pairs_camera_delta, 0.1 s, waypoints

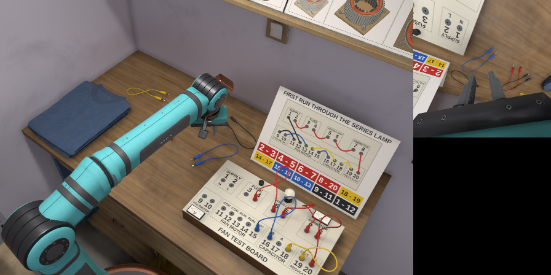R 7 -19 1264, 1 48 88, -100 4 -1, 27. Camera 1153, -1 -66 -75

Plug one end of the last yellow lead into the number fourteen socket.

position x=-33 y=-39 z=+53 rotation rx=-5.6 ry=-5.6 rz=-7.0
